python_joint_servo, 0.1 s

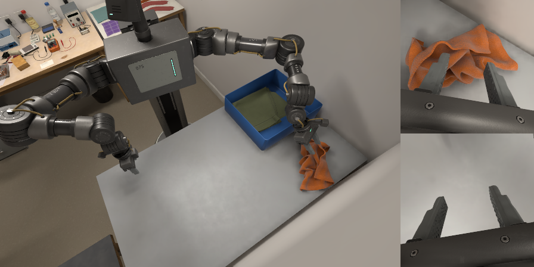R joints 115 35 -117 127 -68 9 90, 433 -237 181, 0 0 -100, -100 2 0, 60. L joints 90 57 -96 87 -63 -36 -37, 653 541 160, 54 37 -75, 52 -85 -5, 50. Torso joints 715. Camera 897 -15 996, -52 11 -85, 35 93 -9
right.servo_j([2.014, 0.603, -2.047, 2.216, -1.184, 0.160, 1.578])
right.gripper.move(0.060)
left.servo_j([1.569, 1.002, -1.683, 1.513, -1.091, -0.626, -0.648])
left.gripper.move(0.050)
torso.move(0.715)

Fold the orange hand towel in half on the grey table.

left.servo_j([1.583, 1.001, -1.700, 1.477, -1.086, -0.574, -0.795])
left.gripper.move(0.047)
